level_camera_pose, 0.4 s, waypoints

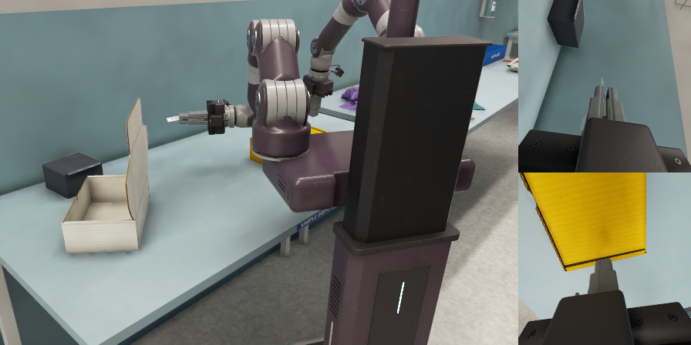R 199 458 1502, -4 99 11, -69 -11 72, 0. L -216 428 1306, -98 1 -18, -1 -100 2, 4. Base. Camera 601, 1 42 91, 100 -3 0
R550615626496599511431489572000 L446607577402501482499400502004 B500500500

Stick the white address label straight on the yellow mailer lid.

R550615626496599512431489572000 L477608586404500528502400505000
